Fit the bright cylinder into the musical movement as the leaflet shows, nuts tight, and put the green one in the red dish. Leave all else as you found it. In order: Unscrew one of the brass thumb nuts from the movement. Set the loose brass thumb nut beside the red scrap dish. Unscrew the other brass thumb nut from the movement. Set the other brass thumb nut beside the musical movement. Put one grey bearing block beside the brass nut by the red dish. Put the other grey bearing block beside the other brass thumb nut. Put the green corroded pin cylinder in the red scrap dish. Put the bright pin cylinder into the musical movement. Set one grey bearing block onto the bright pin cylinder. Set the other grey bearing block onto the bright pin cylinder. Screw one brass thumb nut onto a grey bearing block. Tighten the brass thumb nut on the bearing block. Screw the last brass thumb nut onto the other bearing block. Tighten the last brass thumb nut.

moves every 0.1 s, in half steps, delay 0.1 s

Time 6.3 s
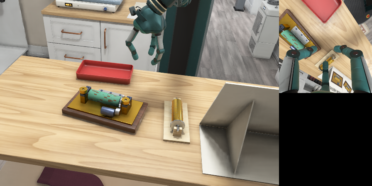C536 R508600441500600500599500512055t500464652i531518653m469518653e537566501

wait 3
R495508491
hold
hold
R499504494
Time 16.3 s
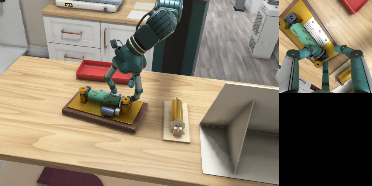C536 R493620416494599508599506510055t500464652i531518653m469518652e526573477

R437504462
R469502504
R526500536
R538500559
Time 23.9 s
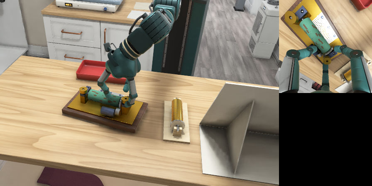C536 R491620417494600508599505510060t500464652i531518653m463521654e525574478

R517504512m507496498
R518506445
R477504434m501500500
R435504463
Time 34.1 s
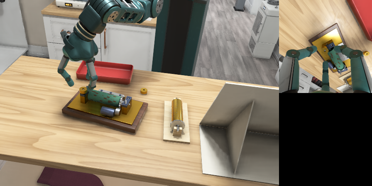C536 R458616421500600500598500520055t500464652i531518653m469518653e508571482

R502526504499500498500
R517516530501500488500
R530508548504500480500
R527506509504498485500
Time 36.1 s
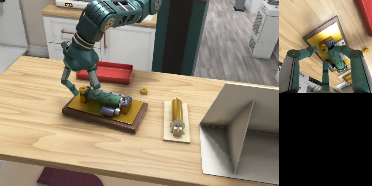C536 R461621423510599502597490521055t500465653i531518653m469518653e507573484

R524502462
R542502440
R553504454t500504499
R506506479t500508499
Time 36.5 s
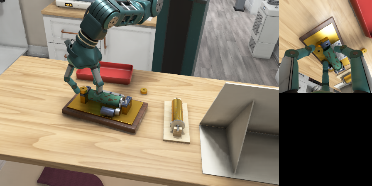C536 R467621419510599502597490521059t500458653i531518653m469518653e510570479

R445502507
R449498547t500501500
R489500574t500499500
R516504528
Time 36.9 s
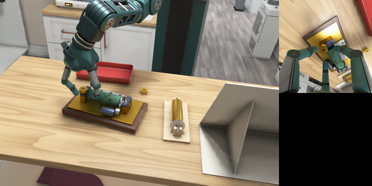C536 R462621423510599502597490521054t500465652i531518653m469518653e507573484

R522502463
R542502440
R555504453
R506506481t500508499
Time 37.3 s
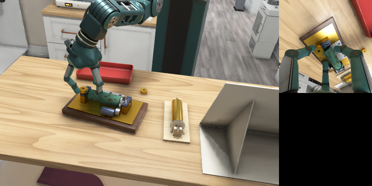C536 R467621419510599502597490521059t500459653i531518653m469518653e510570479

R445502507
R448498548t500501500
R491500573
R516504528t500499500
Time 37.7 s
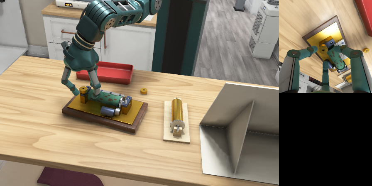C536 R461621423510599502597490521054t500465653i531518653m469518653e507573484

R522502463
R542502440
R555504453
R506506481t500507499
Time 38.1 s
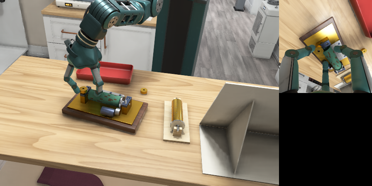C536 R467621419510600502597490521059t500459653i531518653m469518653e510570479

R445502507t500504499
R448498548t500501500
R491502573
R516504528
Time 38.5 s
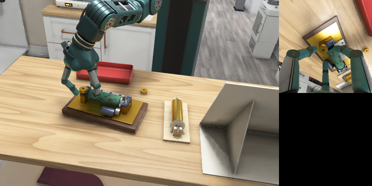C536 R461620421510599502597490521055t500465652i531518653m469518653e506569480

R522502463
R542502440
R555504453
R506506481t500507499
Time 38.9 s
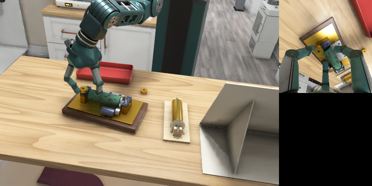C536 R467621419510600502597490521059t500459654i531518653m469518653e510570479

R445502507t500504499
R448498548t500501500
R491500573
R518504527t500499500
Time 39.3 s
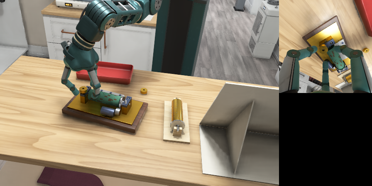C536 R461621424510599502597490521055t500465653i531518653m469518653e507573484

R524502462
R542502440
R555504453t500504499
R504506480t500508499
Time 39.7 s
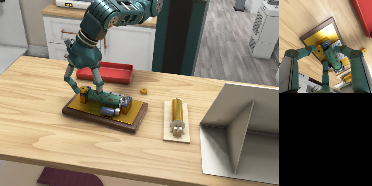C536 R467620419510600502597490521059t500458653i531518653m469518653e510570479

R444502507
R448498548t500501500
R491500573t500499500
R516504528
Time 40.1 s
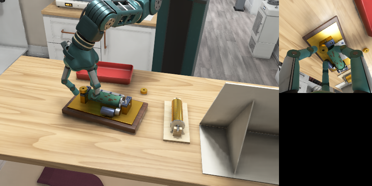C536 R461620421510599502597490521054t500465652i531518653m469518653e506569480

R524502462
R543502441
R555504453
R505506482t500508499
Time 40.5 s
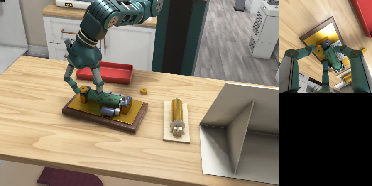C536 R467620419510600502597490521059t500458653i531518653m469518653e510570479

R441502502
R431498518496502511500t500501500
R461500526494500521500
R491502518497500517500t500499500
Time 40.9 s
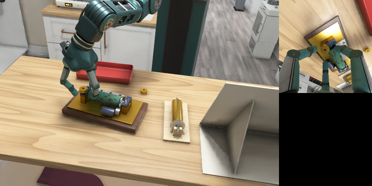C536 R459620420505600501598495520054t500465653i531518653m469518653e507570481

R502500504499500507500
hold
R500504500
R501504506499500498500
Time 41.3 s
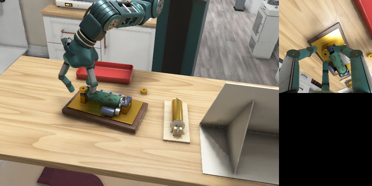C536 R459620421500600500598500520055t500464653i531518653m469518653e508571482

R515504531501500488500
R530504548504500480500
R529504510506500484500
R523504456
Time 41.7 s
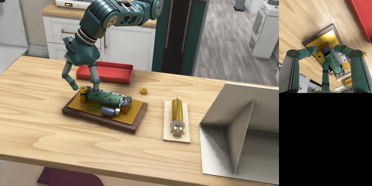C536 R463621427509600501598491520055t500464653i531518653m469518653e508574485

R537502440
R554504451
R506506479t500508499
R446500504t500506499
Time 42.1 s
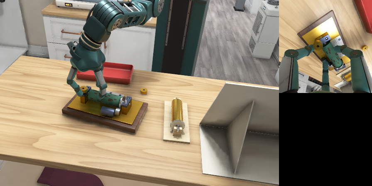C536 R469621417510599503597490520056t500462653i531518653m469518653e509569478

R448498548t500501500
R489502574
R514504529
R522502463
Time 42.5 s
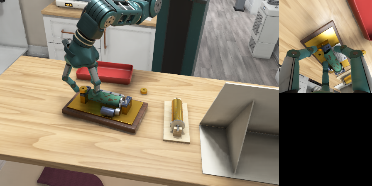C536 R462621427510599502597490520055t500464653i531518653m469518653e508574484

R543502441500500500500
R555504453
R504506480t500508498
R443502506
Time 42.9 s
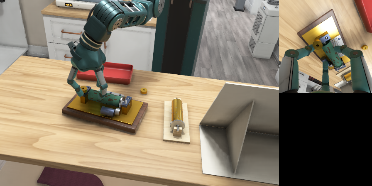C536 R470621417510599502597490520056t500463653i531518653m469518653e509569478

R448498548t500501500
R492500575t500499500
R518504529
R524502462
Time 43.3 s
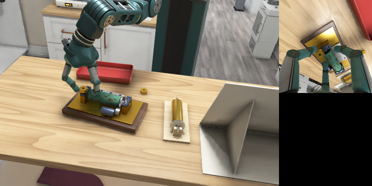C536 R462621427510599502597489520055t500465652i531518653m469518653e508574485

R542502440
R554504451t500504500
R506506479t500508499
R443502506
